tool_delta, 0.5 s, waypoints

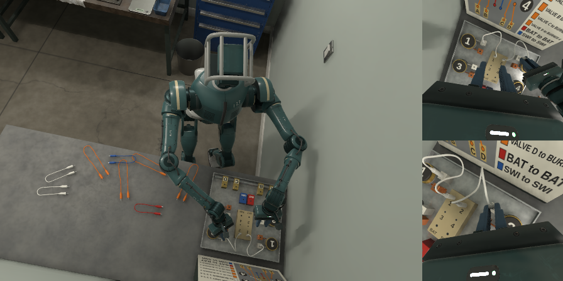R 232 1336 86, 31 82 -48, -84 0 -55, 11. L 378 1183 133, -1 93 -38, -100 -1 0, 30. Base. Camera 2203, 11 91 41, 99 -12 0

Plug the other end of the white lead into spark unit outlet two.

R499499505500500500489 L501499498501500500500 B500500500
